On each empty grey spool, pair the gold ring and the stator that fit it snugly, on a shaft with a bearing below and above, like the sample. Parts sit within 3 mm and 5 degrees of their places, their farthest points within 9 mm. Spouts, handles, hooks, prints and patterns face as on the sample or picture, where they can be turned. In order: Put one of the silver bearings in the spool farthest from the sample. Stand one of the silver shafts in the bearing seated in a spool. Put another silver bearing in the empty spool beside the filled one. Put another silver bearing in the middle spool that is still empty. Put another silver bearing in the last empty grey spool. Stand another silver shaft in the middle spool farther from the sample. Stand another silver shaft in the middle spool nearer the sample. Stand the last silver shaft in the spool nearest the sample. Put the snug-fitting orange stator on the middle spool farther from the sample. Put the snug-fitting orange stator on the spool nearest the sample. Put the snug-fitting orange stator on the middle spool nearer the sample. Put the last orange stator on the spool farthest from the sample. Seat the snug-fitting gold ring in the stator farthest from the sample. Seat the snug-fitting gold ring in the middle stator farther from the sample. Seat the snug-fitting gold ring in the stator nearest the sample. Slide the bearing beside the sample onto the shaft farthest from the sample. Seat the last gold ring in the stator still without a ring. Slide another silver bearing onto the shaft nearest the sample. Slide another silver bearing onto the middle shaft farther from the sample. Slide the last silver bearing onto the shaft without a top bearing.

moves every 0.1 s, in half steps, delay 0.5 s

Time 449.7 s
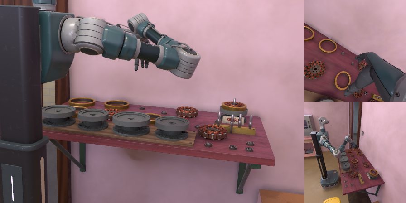C514 R486554635499600500527500596096t515488623i524605624m506606625r490540567l479539560e528536552

R493498498
R492496496
hold
R496498498
hold
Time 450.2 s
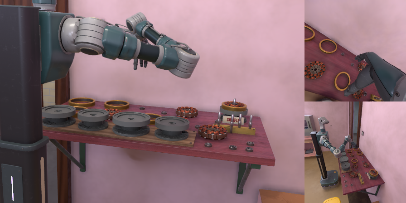C514 R485554635500600500528500596096t515488623i524605624m506606625r490540567l479539560e528536552

hold
R498514511
R499530528
R500550550
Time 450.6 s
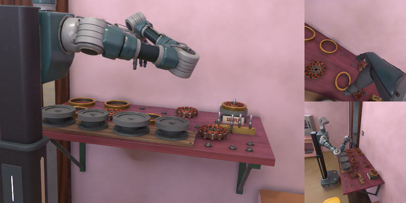C514 R485553635500600500528500596096t515488623i524605624m506606625r490540567l479539560e528536552

R503562563
R503570570
R503572573t500503501i500494501m500497500
R503574573t500508501i500489501m500492500
R503574573502502499500t500512501i500486501m500488500
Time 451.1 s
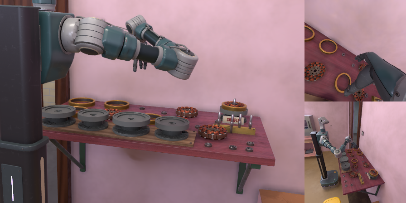C514 R485559641500600499528501596096t515488623i524605624m506606625r490540567l479539560e526539555

R503574573t500511500i500488500m500488500e465522539
R501574574t500511500i500489500m500488500
R504574575t500513500i500489500m500488500
R503574573t500514500i500490500m500488500
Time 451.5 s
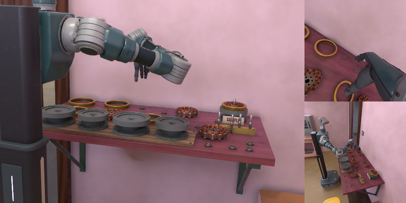C514 R486574656500600499527501596095t515491624i524599625m506603625r490540567l479539560e520545562

R502570569i500496500m500494500
R502564562503502500500t500504500i500497500m500495500
R502556549t500499500m500499500
R501548534t500506499i499494499m500495499r500500498l500501499
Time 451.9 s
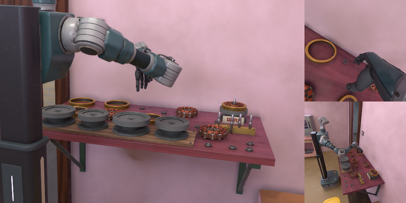C514 R487589672500600499528501596065t515506624i524584626m506587625r490540567l479539560e511550571

R499534521t500501500i500499500m500498500r500500499
R497522510t500506500i500497500m500496500l500500499
R500510503t500498500i500502500m500500501r500500501l500500501
R497502500i500502500
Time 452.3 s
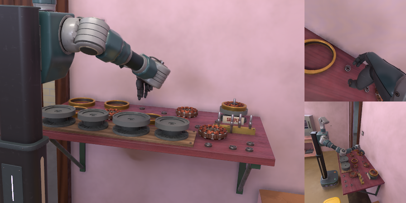C514 R488603685499600499529501596049t515515624i524578626m506580625r490540567l479539560e501553580

Rm500501500
hold
hold
hold
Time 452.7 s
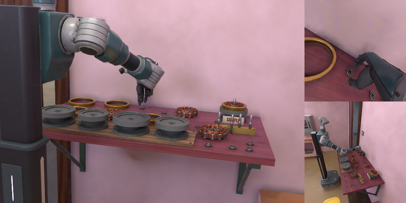C514 R488608688499600500529500596042t515519624i524575625m506576625r490540566l479539559e497554582

hold
R499498498
R500498497
hold
R499498498
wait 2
R498516504
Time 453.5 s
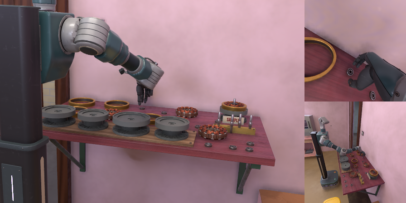C514 R488608688499600500529500596047t515516624i524578625m506577625r490540566l478539560e497554582

R499534508500500497500
R499540508
R498528504
R499516498
R498508497
